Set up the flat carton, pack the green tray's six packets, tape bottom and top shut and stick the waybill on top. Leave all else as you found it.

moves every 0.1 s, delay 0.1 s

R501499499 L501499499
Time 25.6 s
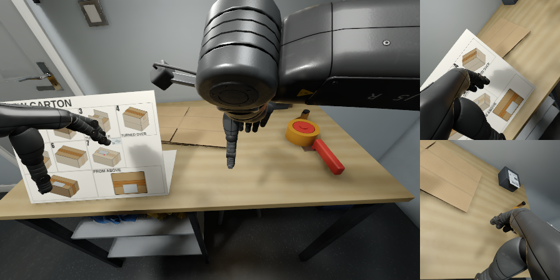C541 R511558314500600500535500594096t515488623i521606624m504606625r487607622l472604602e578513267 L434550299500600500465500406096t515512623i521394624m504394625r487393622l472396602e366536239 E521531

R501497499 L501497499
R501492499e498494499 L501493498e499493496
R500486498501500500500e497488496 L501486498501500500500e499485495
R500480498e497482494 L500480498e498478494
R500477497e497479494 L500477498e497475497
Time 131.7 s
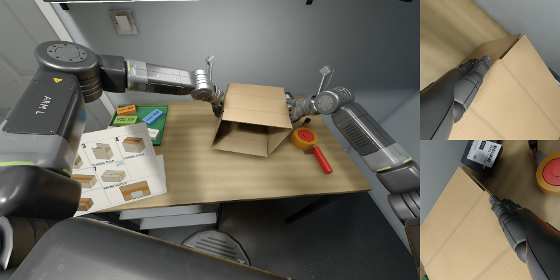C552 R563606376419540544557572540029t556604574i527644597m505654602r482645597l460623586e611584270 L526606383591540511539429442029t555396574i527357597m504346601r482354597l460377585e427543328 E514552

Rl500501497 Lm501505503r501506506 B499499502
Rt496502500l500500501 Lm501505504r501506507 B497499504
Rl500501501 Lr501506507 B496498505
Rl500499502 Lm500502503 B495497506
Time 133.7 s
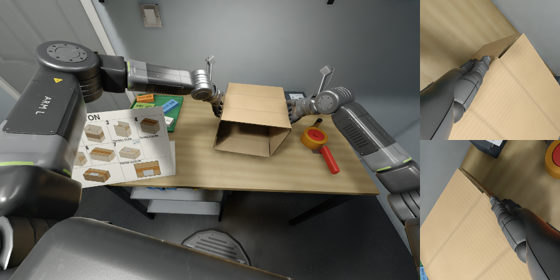C552 R563605376419539544557572540029t554604574i527642598m505654602r482645597l460622585e611584271 L526606383591541511539429442029t555396574i527357597m504347602r482355598l461377585e427543328 E514552

Rt498501500
Rt499501500 Lr502505505 B499500501
Lm500503503
Rt498501500i500493507 B498499502
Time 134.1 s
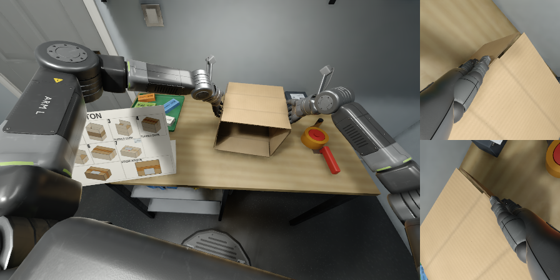C552 R563606376419539544557572540029t555604574i528642598m505654602r482645597l460622585e611584270 L526606383591541511539429442029t555396574i527357597m505346602r483355597l461377585e427543328 E514552

Rt499500500 B497498504
B496498506
Ri499493507 B495497507
B493496508
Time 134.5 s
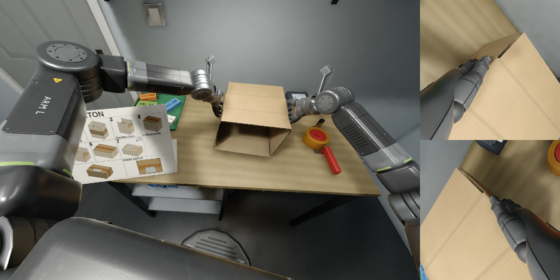C552 R563605376419539544557572540029t555604574i528642598m505654602r482645597l460622585e611584270 L526606382591540511539429442029t555396574i527357597m504347602r483355597l461377585e428543328 E514552

Rt498501501i499494507 B492496509
B492496509
Ri499494507 B491496510
Rt500500501i499494506 B491495511
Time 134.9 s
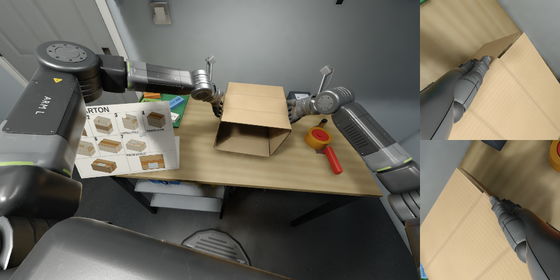C552 R563605376419539544557572540029t554605574i527643597m505654602r482645597l460622585e611584270 L526606383591540511539429442029t555396574i527357597m504347602r483355597l461377585e427543328 E514552

Ri499493507 Lr501505506 B491495511
Rt501499500 B491495511
Rt498501500i500494506 B491496511
Rt500500501 Lm500503504 B491495511
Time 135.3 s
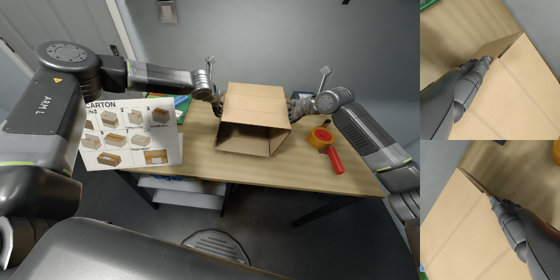C552 R563606376419539544557572540029t555604574i527643598m505654602r482645597l460622585e611584270 L526606383591540511539429442029t555396574i527357597m504347602r482355597l461377585e428543329 E514552

Lr502506506 B492496510
Rt501499500 B493496509
Rt498501500 Lr502506505 B493497508
Rt500500501 Lm500502502 B494497506
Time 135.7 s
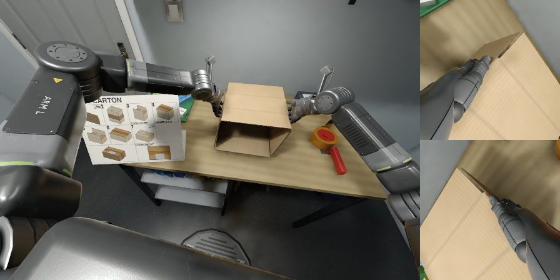C552 R563605376419539544557572540029t556604574i527643597m505654602r482645597l460622585e611584270 L527606383591540511539429442029t555396574i527357597m504347602r482355598l461377585e428543329 E514552

Ri499494506 B496498505
Rt501499500 Lr501506506 B497498504
Ri499495506 Lm501503503
Rt499500500
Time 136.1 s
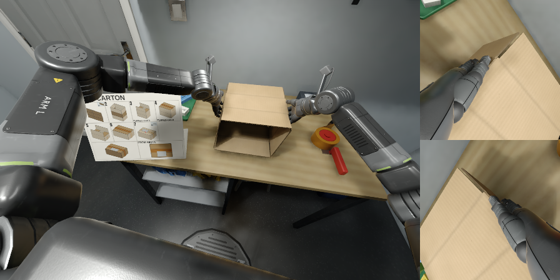C552 R563606376419539544557572540030t556603574i527644597m505654602r482645597l460622585e611584271 L527606383591540511539429442029t555396574i527357597m504347602r482356597l461377585e428543328 E514552

Lr502506507 B499500501
Rt499501500 Lr502506507 B498499503
Rt501500500i499493507 B496498505
Rt499501500 Lr501505505 B495497506
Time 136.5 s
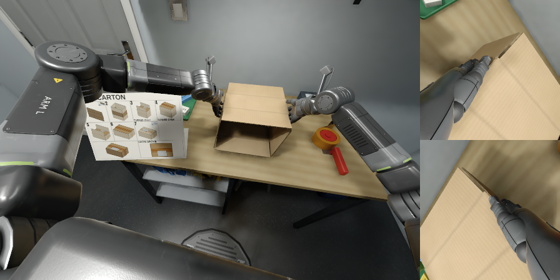C552 R563606375419539544557572540030t556604574i527644596m505654602r482645597l460623585e611584270 L527606382591540511539428442029t555396574i527357597m504347602r483356598l461377585e428543328 E514552

Ri499494506 B493497507
Rt499500500 B493496509
Rt501500500i500494506 Lr501504505 B492496510
Rt499500500 Lr501505505 B491495510
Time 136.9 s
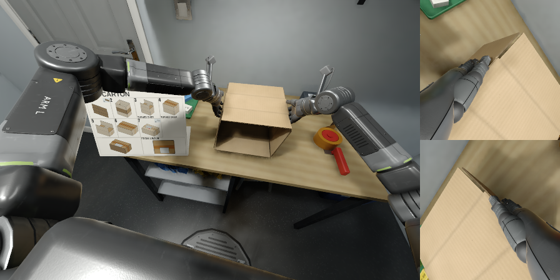C552 R563605376419539544557572540030t556604574i526644596m505654602r482645597l460623585e611584270 L527605383591540511538429442029t555396574i527357597m504347602r483355598l461377585e427543328 E514552

Ri500493507 Lr501504505 B491495511
Lr501505505 B491495511
B491496511
Rt498501500 B491496510
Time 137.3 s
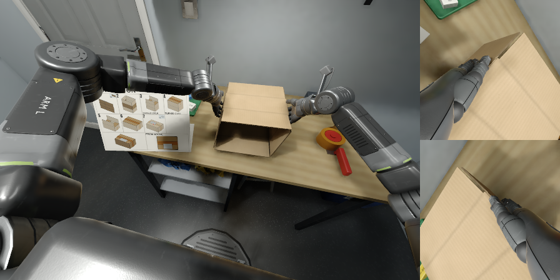C552 R563606376419539544557572540030t556604574i527644596m505654602r482645597l460623585e611584270 L527606382591540511539428442029t555396574i527357597m504347602r482355597l461377585e428543329 E514552

Ri500493507 B492496510
B493496509
Ri500493508 B494496508
B495497506
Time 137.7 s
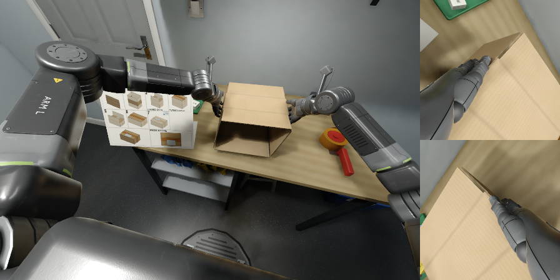C552 R563606376419539544557572540029t556604574i527644596m505654602r482645597l460623585e611584270 L527606383591540511538428442029t555396574i527357597m504347602r482355597l461377585e428543328 E514552

B496498505
Rt499500501 B497499503
hold
hold
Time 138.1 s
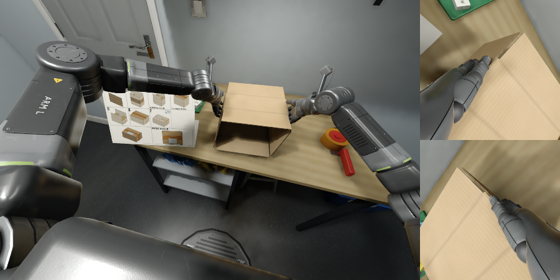C552 R563606376419539544557572540030t556604574i527644597m505654602r482645597l460623585e611584271 L527606383591540511539429442029t555396574i527357597m504347602r482355597l461377585e427543328 E514552

Rt500500501
Ri500493507
hold
hold
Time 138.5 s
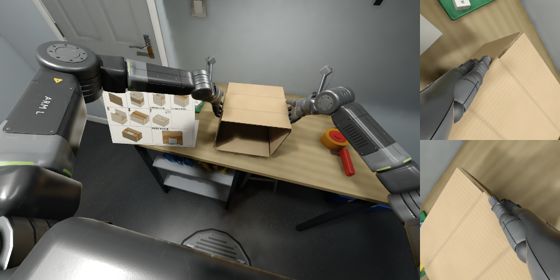C552 R563606376419539544557572540030t556603575i527643597m505654602r482645597l460623585e611584270 L527606383591540511539428442029t555396574i527357597m504347602r482355597l461377585e428543328 E514552

Rt499501500
Rt498501500i499493507 Lm500503504
E494500
Rt496502500 E473500
Lm501502503 E442500
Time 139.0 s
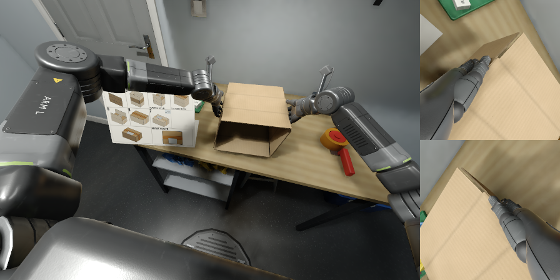C552 R561606376419539543556572541030t556604575i527643597m505654602r482645597l460623585e611584272 L525606383591540512539428442029t555396574i527357597m504346602r482355597l461377585e426543327 E513552

E414500
Rt494502500 Lm501503504 E402500
Rt493502500 Lm501506506r501505506 E411500
Rt495501500 Lm501506507 E440500
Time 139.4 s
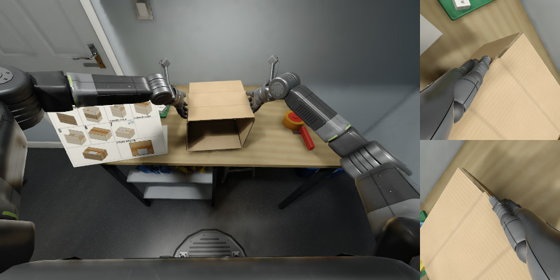C552 R516606388410539517542572555029t555604574i526643597m505654602r482645597l460623585e594584302 L480606384583540537554429456029t555396574i527357597m504346602r482355597l461377585e402543302 E496552

Rt500500499i501493507 Lm501505505
Lm501503503
Rt499500500i502493508 Lm501502501r501504505
Rt499500500
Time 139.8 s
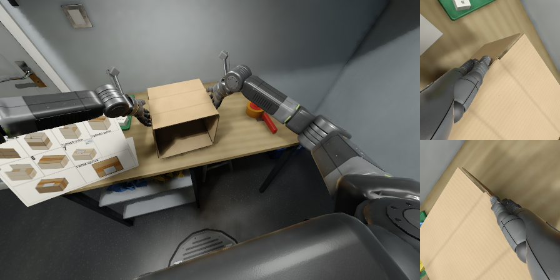C552 R484606388408539499530572563029t555604573i526644596m505654602r482645597l460623585e578584320 L449606376574540554562429468028t555396574i527357597m504348604r482356599l461377585e389543280 E484552

Rt499500501 Lm501501500
Rt500499501 Lm501501499
R498498496t500499501i501493507 L506498499r501503503
R510498489500502501500t500500501 L519498497501505498500m501501499
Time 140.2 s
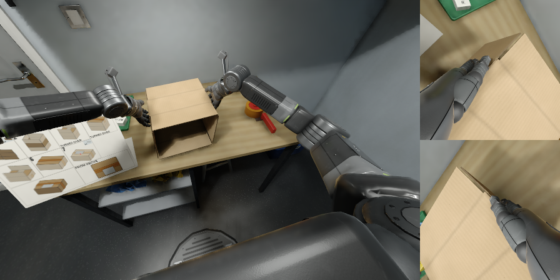C552 R484606388408539498530572563030t555604574i527644597m505654602r482645597l460623585e578584320 L448606376574540554562429468029t555396574i527357597m505347603r482356599l461377585e389543280 E484552

R525499482500505501500 L534498494501509498500m500502501
R535499476500507502500t498501500i499493507 L545498492501512497500m500500499r501503503
R537498475500508502500t499500500 L548497491502512497500m500499499e515503513
R535499475499508502500i498492508 L548498492502512497500m500499499r502503503e516503513
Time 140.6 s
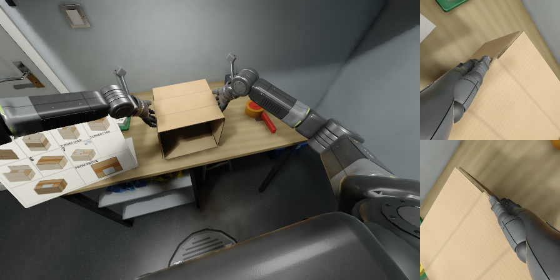C552 R495606383408540507535571560030t556604574i528644596m505654602r482645597l460623584e591585313 L459606374579540546559428462029t555396574i527357597m505347600r482355598l461377585e393543283 E484552

R532500477499507502500 L545500492501512497500m500502504r502503503e517503513
R524507480499505503500t499500501l501499501 L534508494501510497500r502504504
R514513485500503503500t501500501 L522515496i500501501m500504505r502504503l500501501
R504516490i498491509r501499501l501499502e509502488 L513516498r502504504l499500500
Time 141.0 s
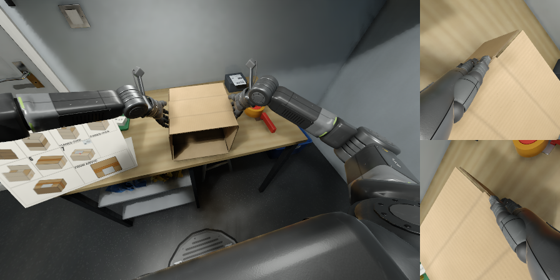C552 R507606377410540517542572556030t556604574i528644596m505654601r482645597l460623584e601584307 L472606372584540538554428456030t555396574i527356596m505345600r482354597l461377585e397543286 E484552

R498516494t498500501m499499501 L508513499i500501501r502503502
R495510496t499500500r501499501l500499502 L506507499m500504505r502502501
R494505497t497501500i498491509r501499502l500500501 L505504497500502497500m499504505r501502501l500501501
Rm500500501 Lr500501499
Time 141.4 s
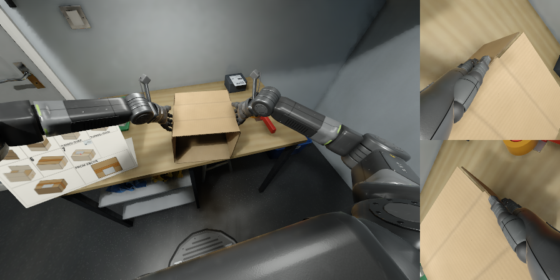C551 R510613375410539519543572555030t557603574i527644596m504653602r483644597l461623586e603585304 L474612372584540537554429455029t555396574i527357597m506347602r484355597l460377585e399547288 E484552

Rt497501501i498491510l499500500 L505503498500502496500m498503504
R494500497r500500501 Lm497504504r499499497l500501501
Rt496501500i498491509m500499500r500501500 L505502498r498501498
R494499497t498501500l500502498e499503501 L504501498r498498496e499506500
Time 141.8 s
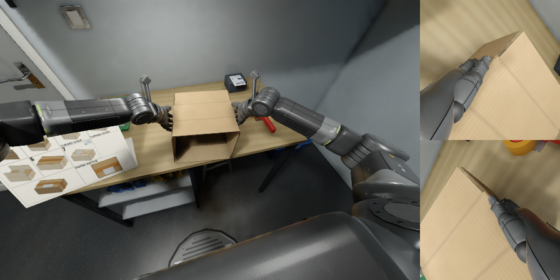C551 R510613376410540519543571556030t557603575i527644597m504654602r483645598l460623586e603585304 L474612372584540536553429454030t555396574i527356596m506346601r484354594l460377585e398547288 E484552

Rt497501500i497491509m500497503r499500499e499506502 Lr499501501e499507500
Rt497501500m501501498e499509503 Lm497505506r500502504e498509499
Rt497501500e500511504 Lr500502504l501501502e498510499
Rm501502496e500512504 L505500498i500501502m497506507e497512499
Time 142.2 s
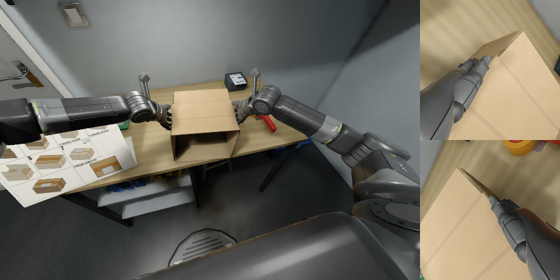C552 R510611375410540519543571555028t555604575i527642598m504652605r482644598l460624585e603584304 L474610372584540536554429454030t555396574i527356596m505346600r482354594l460377584e398545288 E484552

Ri498493507m501502496e500514505 Lr500501502e497513499
Re499515505 Lm496506507e496514499
Ri497493507m501502496e499516506 Li500500501r500502503e496515499
Ri497494507m500502496e499517506 Lm496507507e495515499
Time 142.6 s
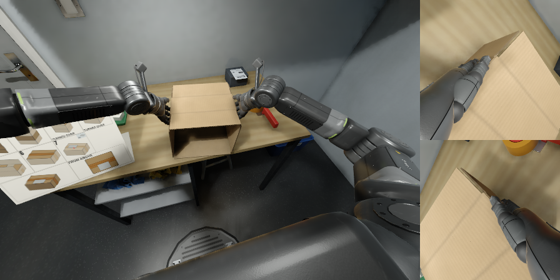C552 R510602374410540519543571555028t554604574i527642598m504652603r482645597l460624585e604582306 L474601371584540537554429454030t555396574i527356596m505346601r482354595l460377585e397541286 E484552

Rt499500500i497494506m500502495e499517507 L505501498i500501501m497506506r501502503l500502502e495516499
Rt500500501m500502495e499517507 Lm496506506r501502503e495516500
Ri497494506e498516507 Li500501501m496506507r501503504e496516500
Ri497493507m500500501e498514506 Li500500499e496515500
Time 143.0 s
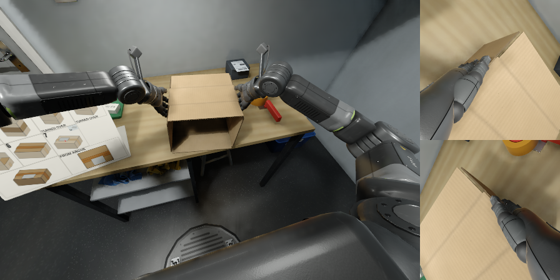C553 R511593372410539519543571555029t555605574i527643597m504654600r482645597l460624585e605579306 L475592368584540537554429454029t555396574i527357598m505346602r482354596l460377585e396536284 E484552

R494500497m500498504e498512505 L506501498e497513501
Re498509504 L506502498m496505505e498511501
Rt500499502m500499501 Lm496506506e498510501
hold
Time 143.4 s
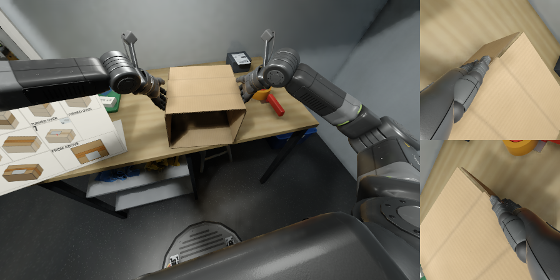C554 R511587370410539519543571555029t555605574i526644596m504653602r482645597l460624585e605576306 L475586367584540537554429454029t555396574i527357598m504346602r482355597l460378585e396533282 E484552

Ri498493508 Li501499498r500503504
Rt501499502 Li501499497l501500501
Li501499497
Rt501498502 Li501498496r501506506
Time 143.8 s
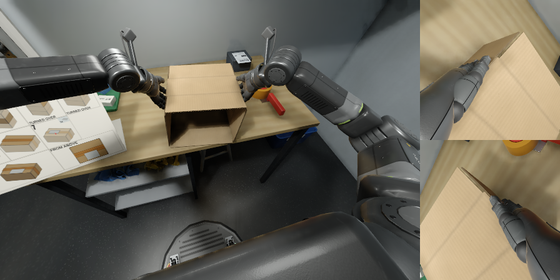C554 R511587370410539519543571555030t556604574i526644596m504653601r482645597l460624585e605576305 L475586366584540537554429454029t555396574i527357598m504347602r482354597l460377585e396533282 E484552

Rt500499501 Li501498495r501506507l501500500
Rt499500501 Li501497494m497506505r501505505e497514501
Li500497495r501504504l500501501e495527502
Rt498501500i499491508l500500499 Li499500501r501503502l499500500e492539501
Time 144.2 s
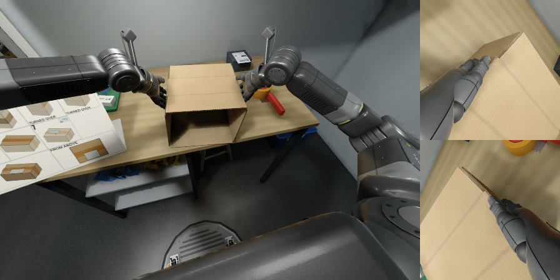C554 R512586370410539519543571555031t558603575i526645596m504654601r482645597l460624585e605576306 L475586366584540536554429454030t555396574i527355594m504347602r483355598l461378586e395536282 E484552

Rl500499500 Li499502504m497506506r500502501e493542500
Rm500499501 Lm497507507r500502501e496542500
Rm500500501l500499500 Lr500502501l500499499e499542500
Rt497501500i499493508l500500499 Lm497506507r500502500l500498497e501543499
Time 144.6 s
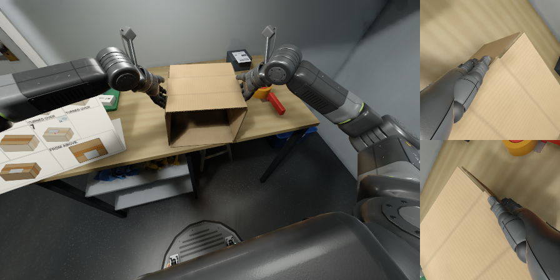C554 R512587370410540519543571555031t557603575i527644596m504653602r482645597l460623586e605576305 L475586366584540536554429454029t555396574i527356596m504348603r482356598l460377586e393550281 E484552

Le504543499
Rt496502499 Lm497506506r501506503e507544499
Rt496502499i498491509m500500499l499500498 Lm498505506r500504502l500500499e509542499
Rt495502499l499500498 Lr500500499e512541499
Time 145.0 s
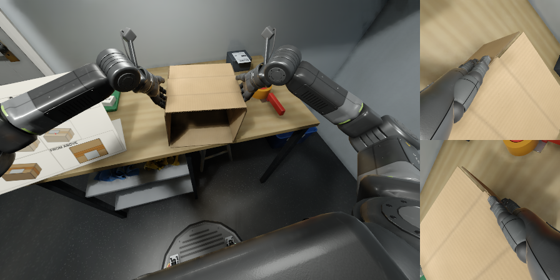C554 R511587370410540519543571556031t557603575i527644596m504654602r482645597l460623586e605576305 L475586366584540536554429454029t555396574i527356597m504347602r482355596l460377585e394561282 E484552

Rm500499500l499501497 Lr500498498e510531499
Rt495502500i499491509l499501496 Lm498505505r500502503l499499499
Rt495502500l500502495 Lm498504504r500503504l499499498
Ri499491510m500499502l500503495 Lm498504505r500501503
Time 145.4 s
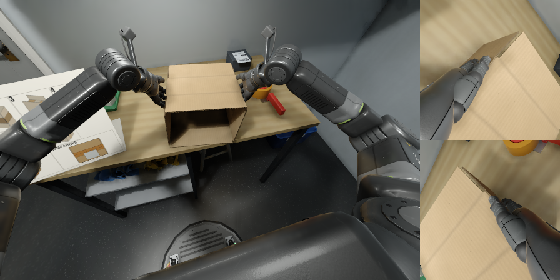C554 R511586370410540519543571556030t557604574i526644596m504653601r482645597l459623585e605576306 L475585366584540536553429454030t555396574i527356597m504346601r482355595l460377585e397571281 E484552

Ri499490510l501500501 Lm499506506r500501503l499500499
Rt495502500m500499501l500500502 Lm499506506l499500498
Rm500500501l500497504 Lm499507507l499500498
Rl500498502e495511499 Lm499506506r500502503l499499497
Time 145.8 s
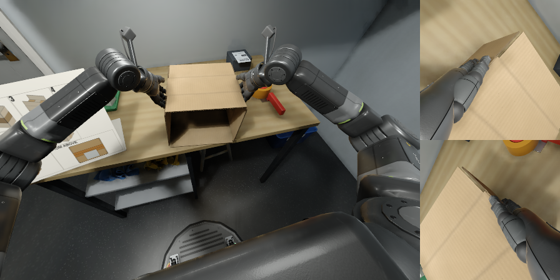C554 R511586370410539519543571556029t556604574i526644596m504653602r482645597l460625583e605576306 L475585366584540536553429454030t555396574i527356596m504346601r482354596l460377585e397571281 E484552

Ri500490510e491518499 Ll499498496
Rt496501500m500499500 Lr500503503l499498495
Ri500490511m500500499e494511499 Lm499506507r500502502l499497494
Rt496501501m500501499 Lr499502503l498497494
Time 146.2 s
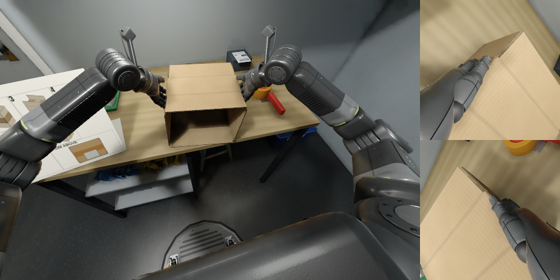C554 R511586370410540519543571555030t556604574i527644596m504653602r482645597l460623585e603580305 L475585366584540536553429454030t555396574i527356596m504346601r483354596l460376584e397571281 E484552

Rt495501501m500500501 Lr499503504l499498496
Rm500499501 Lm499507508l500499499
Lr499503503l501500500
Rt495502500i500489510m500497503 Li500501501m499507507
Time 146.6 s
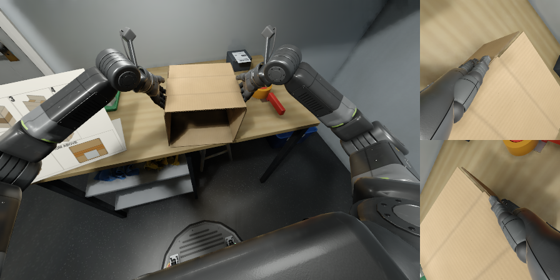C554 R511586370410539519543571555030t556604574i527644597m504653603r482645597l460623585e602581305 L475585366584540537554429454030t555396574i527356596m504346601r482354596l459375583e397571281 E484552

R495499496t495502500i499489510m500501499 L504505498m499506507
R495495496t497501500i499490509 L503511497499503495500m500507507r500505505l500502502
R496493496500498503500i499492508m499502496 L502516496501503495500m500508508
R496494495504498503500 L502519495504503495500i500501501r499505505
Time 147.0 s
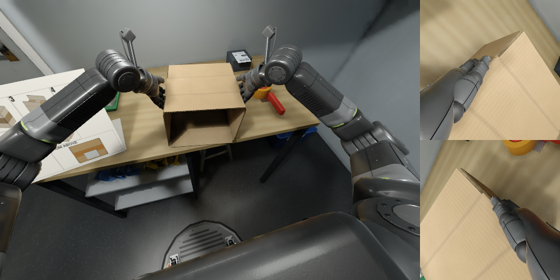C554 R512586370410539519543572555027t552605574i527642598m505653603r482645597l460623585e602581305 L475586366584540537553429454030t555396574i527356596m505346601r483354596l460376583e397571281 E484552

R497501493509498504500t500500501i500492508 L504520494509502496500m497507507r498505505
R497508492515498504500t501500500m500501498 L506520492514502497500r498505505
R496512491519498504500i500492507 L507519490518502497500r498504504
R496513490521498504500i500493507m501501497 L507519490519502497500m497506506
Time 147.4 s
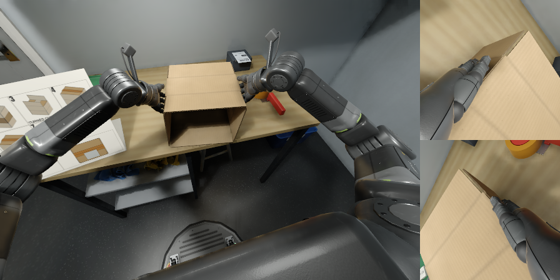C554 R512586369409535523541566563028t554605575i526642598m504652604r482645597l460623585e606582301 L474592365584535541554435446029t555396574i527357597m506348603r483356598l460377585e395578276 E484552

R495514490521498504500m501502497 L507520491520502497500
R495514490521498504500t500500501m501502496 L507520492520503497500m496506506
R495515491521498504500m501502496 L507519492520503497500r498503505e505535475
R495518492520498504500i500494506m501502496 L507518492519503497500e508535475
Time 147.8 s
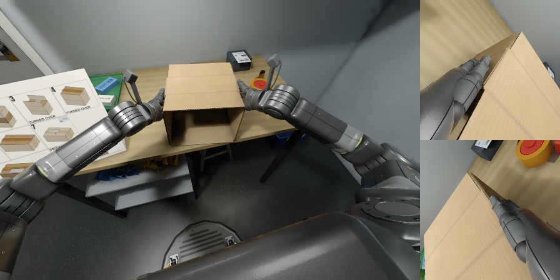C554 R512592366408524532539545580028t556604574i527642598m504653603r482645597l460623585e611590289 L474598363583523550555457429028t555396574i527357597m505348603r483356598l460377585e394593266 E484552

R495521493520498504500m500501495 L508517493519502498500e513537474
R495523493520498504500t499500501m500502495 L508517494519502498500t500500501r500507507
R495524494520498504500t499500501 L509516495520503498500r500508508
R495525494520499504500i496494506m500499501 L509516495520503498500r500503503
